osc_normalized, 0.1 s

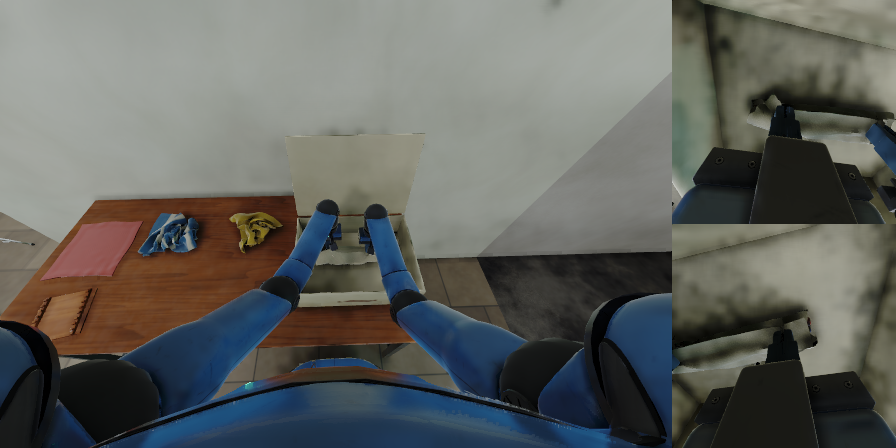R 573 -157 64, 0 0 -100, -1 -100 0, 3. L 585 4 80, 0 0 -100, 0 -100 0, 2. Base. Camera 104 -3 874, 60 -2 -80, -4 -100 0

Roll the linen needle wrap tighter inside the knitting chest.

[-0.002, -0.006, -0.022, 0.000, 0.000, 0.000, 1.00, 0.000, 0.000, 0.000, 0.000, 0.000, 0.000, 0.98, 0.000, 0.000, 0.000]
